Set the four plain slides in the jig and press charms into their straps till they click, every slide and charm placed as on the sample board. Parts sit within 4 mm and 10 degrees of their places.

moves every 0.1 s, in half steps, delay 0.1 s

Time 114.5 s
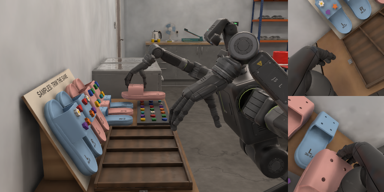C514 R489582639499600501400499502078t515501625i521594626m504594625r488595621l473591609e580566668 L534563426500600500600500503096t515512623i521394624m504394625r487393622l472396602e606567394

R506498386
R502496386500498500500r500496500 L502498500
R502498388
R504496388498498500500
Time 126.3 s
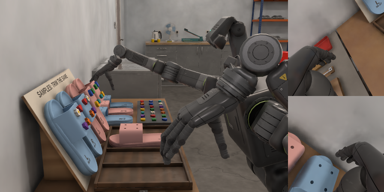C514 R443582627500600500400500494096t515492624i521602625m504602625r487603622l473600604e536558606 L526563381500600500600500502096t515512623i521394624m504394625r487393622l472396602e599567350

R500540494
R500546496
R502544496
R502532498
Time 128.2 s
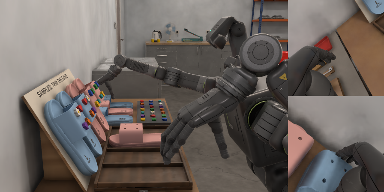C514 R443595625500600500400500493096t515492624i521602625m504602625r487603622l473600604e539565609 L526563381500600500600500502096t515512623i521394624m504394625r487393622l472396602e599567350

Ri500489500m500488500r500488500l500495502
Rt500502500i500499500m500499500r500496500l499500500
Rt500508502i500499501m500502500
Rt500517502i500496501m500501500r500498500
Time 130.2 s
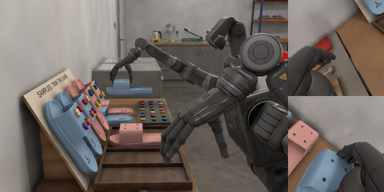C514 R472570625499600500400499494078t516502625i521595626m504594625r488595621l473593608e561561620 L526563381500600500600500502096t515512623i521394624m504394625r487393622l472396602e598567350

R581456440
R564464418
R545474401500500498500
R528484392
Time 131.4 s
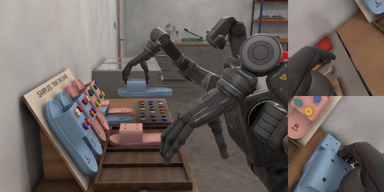C514 R491561564500600500400500495078t516502625i521595626m504594625r488595621l473593608e559556619 L526563381500600500600500502096t515512623i521394624m504394625r487393622l472396602e598567350

R504498388
R504498388e426466446
R504498392t500517500r500497500e430462441
R504496390
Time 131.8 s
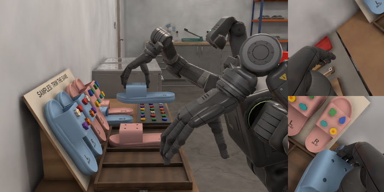C514 R492561541500600500400500495078t515501625i521595626m504594625r487595622l473593608e543551609 L526563381500600500600500502096t515512623i521394624m504394625r487393622l472396602e598567350

R504498390
R504498390e446448422 Le500500500
R504496390e454446418
R504496390498502500500e454456412
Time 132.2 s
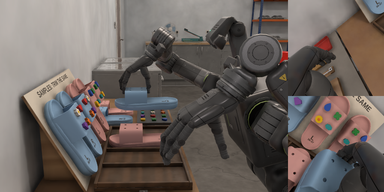C514 R492561517500600500400500495078t515502625i521595626m504594625r487595622l473593608e529542594 L526563381500600500600500502096t515512623i521394624m504394625r487393622l472396602e598567350

R504502390e461456405
R502508392e473454408
R502510394e475464404
R500518396e471484400
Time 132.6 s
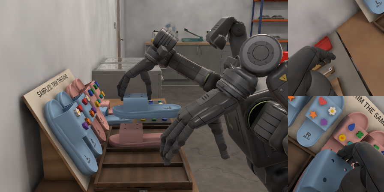C514 R493563493500600500400500496078t515502625i521595626m504594625r487595622l473593608e521532575 L526563381500600500600500502096t515512623i521394624m504394625r487393622l472396602e598567350

R498524396e473494398
R495532399
R495538397
R495544401
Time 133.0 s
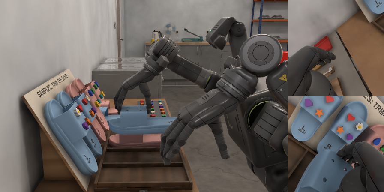C514 R492569471500600500400500496078t515502625i521595626m504594625r487595622l473593608e516530554 L526563381500600500600500502096t515512623i521394624m504394625r487393622l472396602e598567350

R495550405500502502500t501516501r500496500
R492552411e497520408
R492554417
R493544433
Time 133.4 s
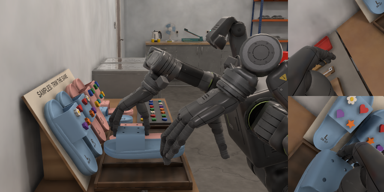C514 R490580450500600501400500497078t516501625i521595626m504594625r487595621l473593608e514534533 L526563381500600500600500502096t515512623i521394624m504394625r487393622l472396602e598567350

R496534452498500500500r501495501
R496516474
hold
R502498500r500497500
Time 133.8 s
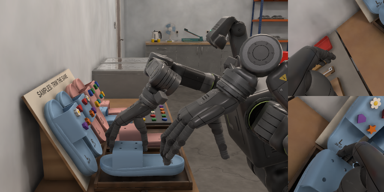C514 R489586441500600500400500497078t516501625i521595626m504594625r488595622l473593608e514539522 L526563381500600500600500502096t515512623i521394624m504394625r487393622l472396602e598567350

hold
hold
hold
hold
R502498506
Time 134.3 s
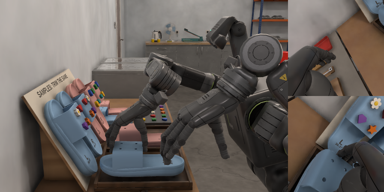C514 R489586441500600500400500497078t516501625i521595626m504594625r487595622l473593608e514539522 L526563381500600500600500502096t515512623i521394624m504394625r487393622l472396602e598567350

hold
hold
Rt499516500r500496500
hold
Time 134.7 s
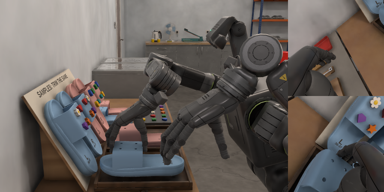C514 R489587441500600500400500497078t516501625i521595626m504594625r487595622l473593608e514539523 L526563381500600500600500502096t515512623i521394624m504394625r487393622l472396602e598567350

R504498502
R506508502500498500500
R506518504500496500500
R504526504
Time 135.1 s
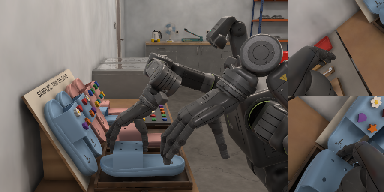C514 R489587441500600500400500497078t516501625i521595626m504594625r487595621l473593608e514539523 L526563381500600500600500502096t515512623i521394624m504394625r487393622l472396602e598567350

R502526502
R502516500
hold
hold
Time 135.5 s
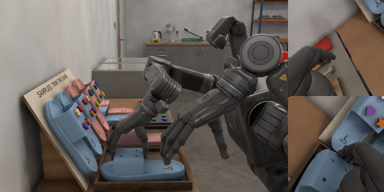C514 R490593442500600500400500495078t516501625i521595626m504594625r487595621l473593608e513542523 L526563381500600500600500502096t515512623i521394624m504394625r487393622l472396602e598567350

Rt499512501i500493501m501498500
R502498502t500504500i500498500m500499500r500499500
Rt500499500i500501500m500501500r500501500
Rt500499500i500502500m500502500r500502500l500501499
Rt500499500i500502500m500502500r500502500l500502499
Rt500498500i500502500m500503500r500503500l500503499
Rt500495500i500505500m500507500r500507500l500506497
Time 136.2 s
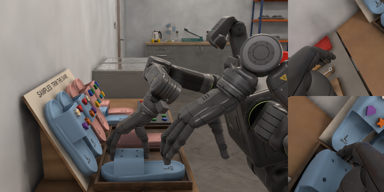C514 R490593441500600500400500495083t516499625i521597626m504596625r487597621l473594607e513542523 L526563381500600500600500502096t515512623i521394624m504394625r487393622l472396602e598567350

Rt500493500i500505500l500508496
hold
hold
Rt499499500l499503499
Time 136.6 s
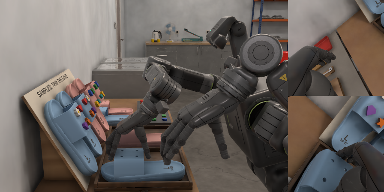C514 R490593441500600500400500495095t516492624i521602626m504602625r487603621l473599605e513542523 L526563381500600500600500502096t515512623i521394624m504394625r487393622l472396602e598567350

R502496502
hold
R502494502
R502490502
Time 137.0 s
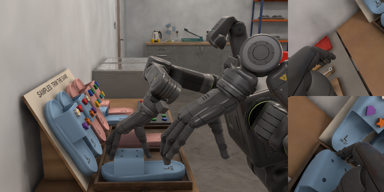C514 R490593441500600500400500495096t515491624i521601626m504602625r487603621l472602604e513542523 L526563381500600500600500502096t515512623i521394624m504394625r487393622l472396602e598567350

R502476502e506484496
R502460506
R506438523
R509424545e507460537
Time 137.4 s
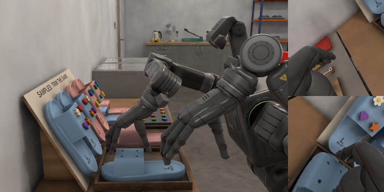C514 R490587442500600500400500495095t515491624i521601626m504602625r487603621l472602604e514539524 L526563381500600500600500502096t515512623i521394624m504394625r487393622l472396602e598567350

R513420569e517436563
R516426587e519438576
R515444599e512466589
R510448605500502500500e511478595
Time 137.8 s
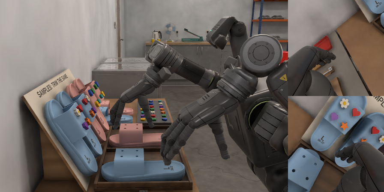C514 R492572457500600500400499495095t515491624i521601626m504602625r487603621l472602604e516528536 L526563381500600500600500502096t515512623i521394624m504394625r487393622l472396602e598567350

R508464611e511494599
R506470613e517498601
R503482617502502498500e520506604
R503488617e526512604
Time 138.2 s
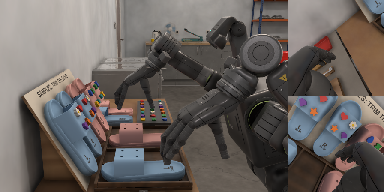C514 R493565480499600499400499496095t515491624i521601626m504602625r487603621l472602604e519526558 L526563381500600500600500502096t515512623i521394624m504394625r487393622l472396602e598567350

R502494616500502500500e531520601
R500496616e537528603
R500498614e543530595
R498500616e549536594
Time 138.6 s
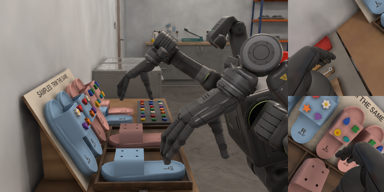C514 R493563505499600499400499498095t515491624i521601626m504602625r487603621l472602604e526530581 L526563381500600500600500502096t515512623i521394624m504394625r487393622l472396602e598567350

R492502614502502498500e550538584
R484504615e554540578
R472510610500502500500e551546568
R460516605
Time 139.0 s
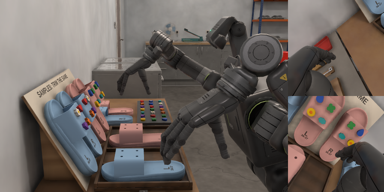C514 R490564529500600500400500498095t515491624i521601626m504602625r487603621l472602604e537538600 L526563381500600500600500502096t515512623i521394624m504394625r487393622l472396602e598567350

R445522598
R433526589500502500500
R424530577
R417532566
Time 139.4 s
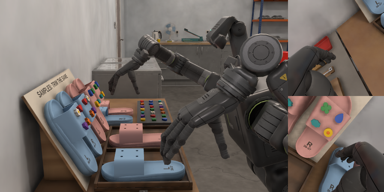C514 R477570548500600499400500500095t515491624i521601626m504602625r487603621l472602604e544548610 L526563381500600500600500502096t515512623i521394624m504394625r487393622l472396602e599567350

R409534560502502502500
R408536551
R410536548
R419532542500502502500
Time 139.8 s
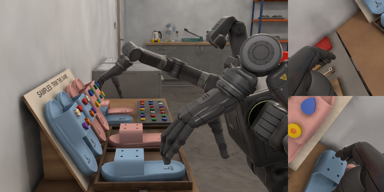C514 R458578560500600500400500500095t515491624i521601626m504602625r487603621l472602604e541553609 L526563381500600500600500502096t515512623i521394624m504394625r487393622l472396602e599567350

R438522532e475504482
R458514521e483500487
R479504511
R494500502
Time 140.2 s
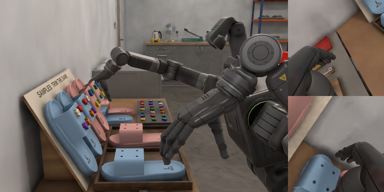C514 R446583567500600500400500501095t515491624i521601626m504602625r487603621l472602604e537554605 L526563381500600500600500502096t515512623i521394624m504394625r487393622l472396602e598568350

hold
hold
hold
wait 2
R502496498
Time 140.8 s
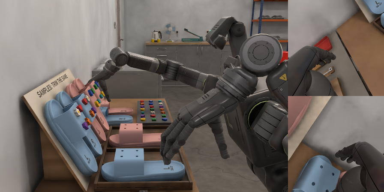C514 R445583567500600500400500501095t515491624i521601626m504602625r487603621l472602604e536554605 L526563381500600500600500502096t515512623i521394624m504394625r487393622l472396602e598567350

hold
hold
hold
R502510500
R502526500
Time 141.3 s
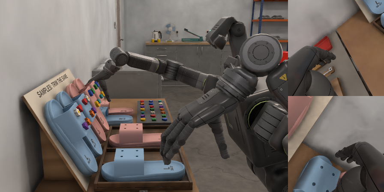C514 R445582566500600500400500501095t515491624i521601626m504602625r487603621l472602604e536554605 L526563381500600500600500502096t515512623i521394624m504394625r487393622l472396602e598567350

R502542502
R502548502500498500500
R502544502
R502532502
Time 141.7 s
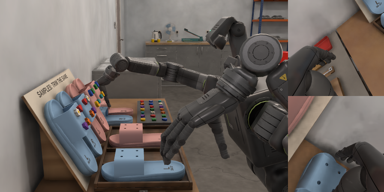C514 R445590566500600500400500500095t515491624i521601626m504602625r487603621l472602604e537558606 L526563381500600500600500502096t515512623i521394624m504394625r487393622l472396602e598567350

R504514500
R504504500
R502498500
hold
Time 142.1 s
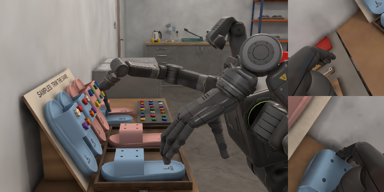C514 R445595566500600500400500500095t515491624i521601626m504602625r487603621l472602604e537560607 L526563381500600500600500502096t515512623i521394624m504394625r487393622l472396602e598567350

Rt500503501i500501500m500498500r500496500
Rt500508501i500495500m500492500r500491500l500496502
Rt500512500i500491499m500488500r500488500l500493503
Ri500490499r500494500l500493503
Rt500497499i500504499m500495500r500499500l500494503
Rt500502501i500501501m500501500r500498500l500496502
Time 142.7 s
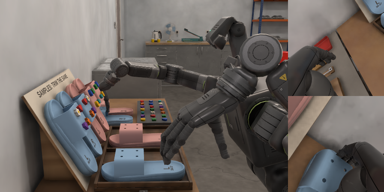C514 R445595566500600500400500500079t515499624i521594625m504592625r487594621l472596606e537560607 L526563381500600500600500502096t515512623i521394624m504394625r487393622l472396602e598567350

Rt500511502i500497501m500500499
Rt500521502i500489502m500498500r501497501
Ri500491501m500496500r501496501
Ri500491500m500495500l500499500
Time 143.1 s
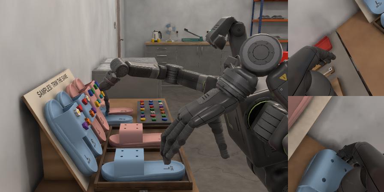C514 R445595566500600500400500500078t515500625i521594626m504593625r487594621l472592608e537560607 L526563381500600500600500502096t515512623i521394624m504394625r487393622l472396602e598567350

Ri500490501m500494500r500496500
hold
Rt500517500
R502496500
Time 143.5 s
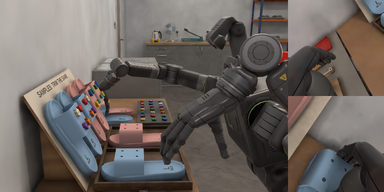C514 R445595566500600500400500500077t515501625i521594626m504592625r487594621l472591608e537560607 L526563381500600500600500502096t515512623i521394624m504394625r487393622l472396602e598567350

R502482500
R506462498
R523442494e504476500
R545428485e516470507
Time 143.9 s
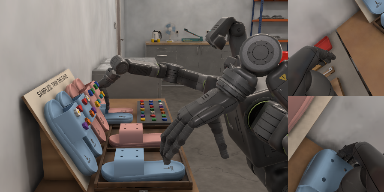C514 R446590566500600500400500500077t516501625i521594626m504592625r487594621l472591608e537559606 L526563381500600500600500502096t515512623i521394624m504394625r487393622l472396602e598567350

R568428479e525472514
R584434474e531480518
R590440471e531484518
R590440471e531478516
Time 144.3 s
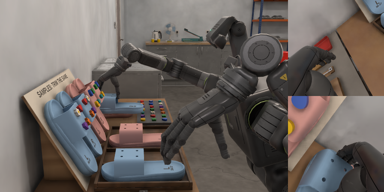C514 R461576561499600500400499500077t516501625i521594626m504592625r487594621l472591608e542553610 L526563381500600500600500502096t515512623i521394624m504394625r487393622l472396602e599567350

R591440469
R591438467t498517501r500496500
R589442458500498498500
R586444448
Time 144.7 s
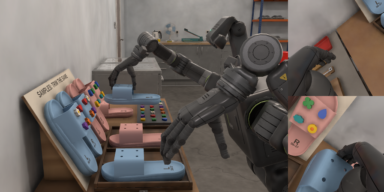C514 R479564554499600500400499500077t515501625i521594626m504592625r487594621l472591608e548549612 L526563381500600500600500502096t515512623i521394624m504394625r487393622l472396602e598567350

R577448435
R566454423e476454470
R553464410e465446455
R543472399e454446442
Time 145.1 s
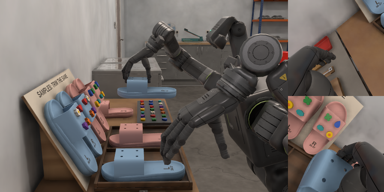C514 R494554540499600500400499500077t515500625i521594626m504592625r487594621l472591608e546541609 L526563381500600500600500502096t515512623i521394624m504394625r487393622l472396602e598567350

R530482394500498498500e451446432
R518488393e451448424
R510492392t500518501m501496500e452454418
R506496388e453458408
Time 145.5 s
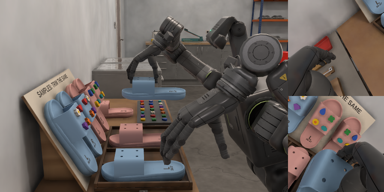C514 R500551517500600501400500499077t515500625i521594626m504592625r487594621l472591608e536530595 L526563381500600500600500502096t515512623i521394624m504394625r487393622l472396602e598567350

R502500388e457464405
R502502392e465470407
R500510396498498500500
R496524395
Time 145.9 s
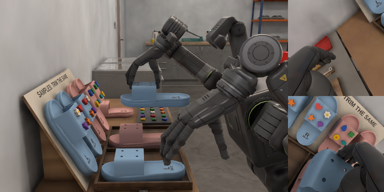C514 R500552494500600501400500499077t515501625i521594626m505592625r487594621l472591608e527522574 L526563381500600500600500502096t515512623i521394624m504394625r487393622l472396602e598567350

R487544409
R480564420t501518501i499491501m500496500
R474580442e470530446
R471592460e471538462
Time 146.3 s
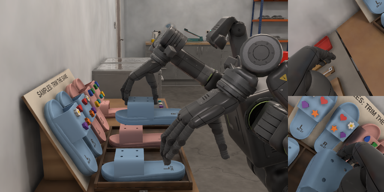C514 R497563474500600501400500498077t515501625i521594626m505592625r487594621l472591608e521523556 L526563381500600500600500502096t515512623i521394624m504394625r487393622l472396602e598567350

R469594480e474542478
R471588492
R476568500
R486542503
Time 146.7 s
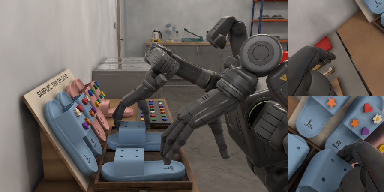C514 R490582470500600500400500498077t516501625i521594626m504592625r487594621l472591608e515531551 L526563381500600500600500502096t515512623i521394624m504394625r487393622l472396602e598567350

R494518504
R500504502
Rt499517500
R502498502500498500500
hold
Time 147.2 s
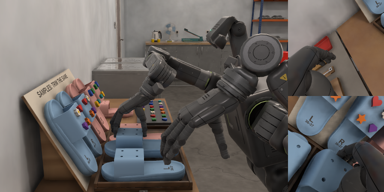C514 R489587470500600500400500498077t516501625i521594626m504592625r487594621l472591608e513535551 L526563381500600500600500502096t515512623i521394624m504394625r487393622l472396602e598567350

hold
hold
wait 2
R504496504
hold
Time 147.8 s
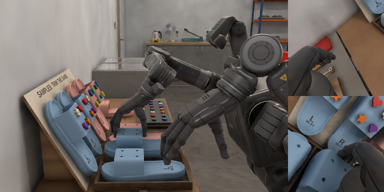C514 R489587470500600500400500497077t516501625i521594626m504592625r487594621l472591608e513535551 L526563381500600500600500502096t515512623i521394624m504394625r487393622l472396602e598567350

hold
hold
R502508502500498500500
R502520502500496500500t498517501i500491501
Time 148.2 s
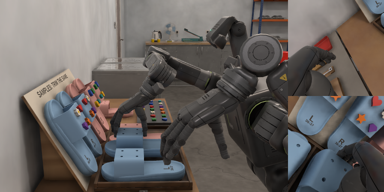C514 R489587470500600500400500497077t516501625i521594626m504592625r487594621l472591608e513535551 L526563381500600500600500502096t515512623i521394624m504394625r487393622l472396602e598567350

R502528504
R502526502
R502516502
hold
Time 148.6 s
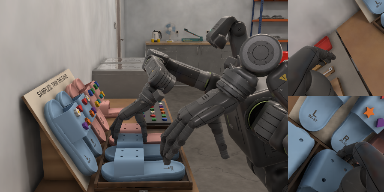C514 R489593470500600500400500495077t514501625i521594626m504592626r487594621l472591608e512538552 L526563381500600500600500502096t515512623i521394624m504394625r487393622l472396602e598567350

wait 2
Rt500509501i500496501m500498500r500498500
Rt499500500i500499500m500499500r500500501
Rt500499500i500501500m500501500r500501500l500501500
Rt500499500i500502500m500502500r500502500l500502500
Rt500499500i500502500m500503500r500502500l500503499
